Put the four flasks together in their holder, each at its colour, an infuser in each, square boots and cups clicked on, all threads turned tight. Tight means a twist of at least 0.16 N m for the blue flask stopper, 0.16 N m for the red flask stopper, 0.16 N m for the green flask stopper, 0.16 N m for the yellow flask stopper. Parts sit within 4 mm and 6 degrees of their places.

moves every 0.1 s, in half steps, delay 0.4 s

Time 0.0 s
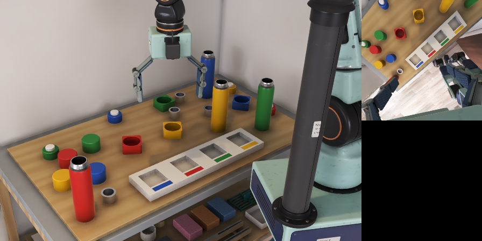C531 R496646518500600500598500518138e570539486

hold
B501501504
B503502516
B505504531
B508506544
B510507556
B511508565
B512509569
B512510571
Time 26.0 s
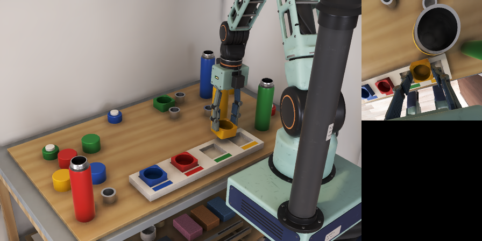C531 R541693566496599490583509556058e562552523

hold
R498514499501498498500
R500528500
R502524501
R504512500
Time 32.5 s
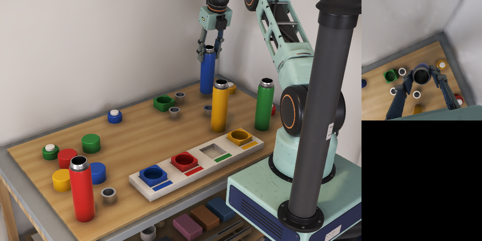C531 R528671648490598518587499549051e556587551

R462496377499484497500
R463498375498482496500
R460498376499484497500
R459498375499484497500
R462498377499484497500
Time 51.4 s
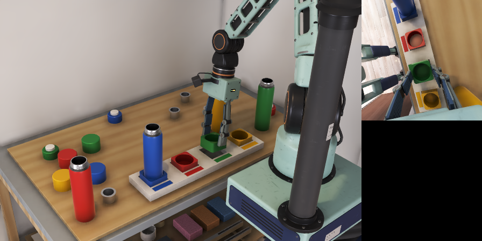C531 R528694550490598481439509579058e576555528

R500522507
R501512505503502499500
R500510500511502497500
R499512495518500497500
R499514495518500497500
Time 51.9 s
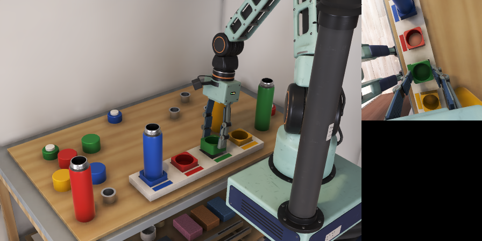C531 R528697550490598481439509578058e576557530

R499514497510500499500
R499510497
R500504500501500498500
hold
hold
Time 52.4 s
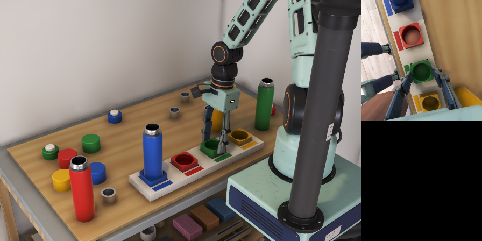C531 R528700550491599492439501580058e570555527

R500502500500500500513
hold
hold
hold
R502496501
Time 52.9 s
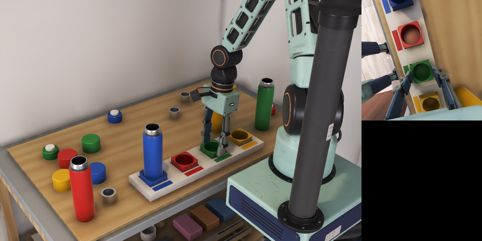C531 R528702550492599493439500579058e568555527

R503474502
R502448501
R494418494
R482400487
R462396470500498500500
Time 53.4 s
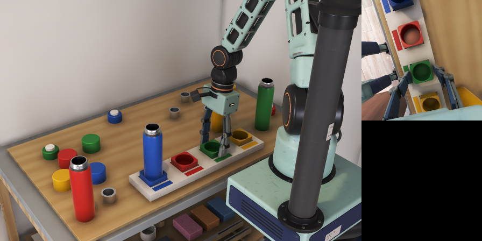C531 R528702550492599493439500579072e568555527

R442406453501494498500
R426420441501492498500
R417432436499492497500
R410442432499490497500
R408452431501490498500
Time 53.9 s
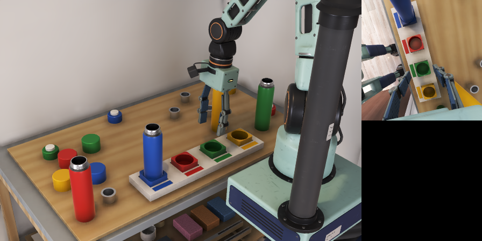C531 R524679547492599494439499579072e572543509

R405458429501490498500
R403466428501488498500
R400478426501488498500
R400488426501488498500
R400494426503488499500
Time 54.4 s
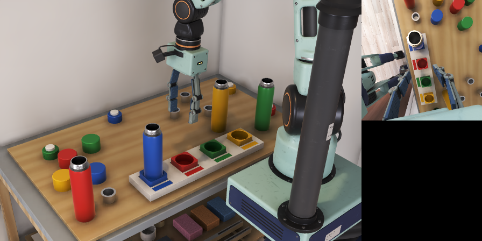C531 R502661530495600496433500574072e565538493

R401502424502488501500
R402508422500490500500
R404514423501490498500
R405518425503490499500
R412520429502492501500
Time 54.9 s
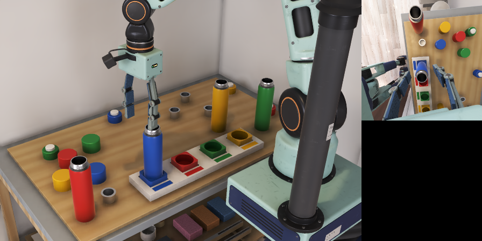C531 R475655510498600498425500566072e552542499

R429518443500494500500
R453516462
R476510481
hold
hold
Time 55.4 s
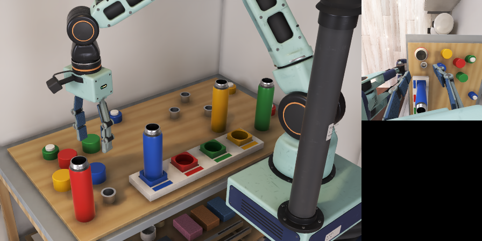C531 R449659489501600500419501559072e528553502

hold
hold
hold
R501520498500500500496e495508509
R499540497
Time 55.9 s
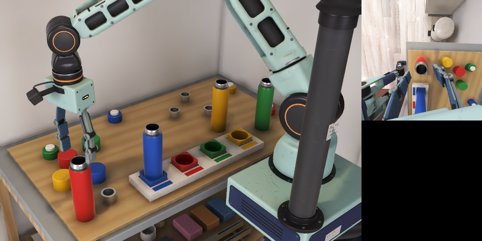C531 R442662483501600500418501558072e521557501

R498554499
R501556498499498502500
R502548501
R500534500
R500518500
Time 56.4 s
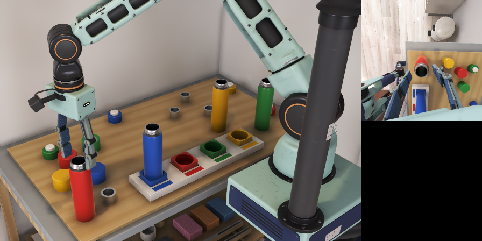C531 R442667483501600500419501558068e520558503

R500504500
hold
hold
R500500500500500500475
hold
